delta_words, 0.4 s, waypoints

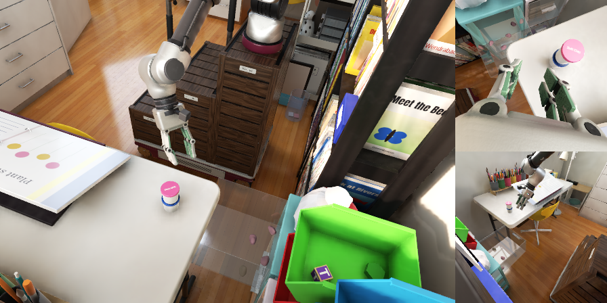R -75 663 600, 29 87 -40, -86 5 -51, 46. Camera 1492, 7 73 68, 100 -9 0

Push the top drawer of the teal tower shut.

R right 24 down 64 away 83 cw 3 tipright 8 close 46
